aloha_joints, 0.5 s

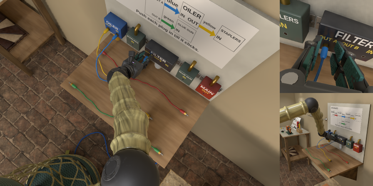R joints 111 -5 42 88 33 42 123, 905 227 978, 82 25 -52, 30 -95 0, 30. Torso joints 716. Camera 592 -126 1851, 21 24 -95, 81 -59 3
[1.935, -0.086, 0.727, 1.530, 0.572, 0.741, 2.155, 0.27, 0.716]

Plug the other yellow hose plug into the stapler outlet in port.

[2.008, -0.099, 0.739, 1.654, 0.817, 0.983, 2.221, 0.27, 0.716]
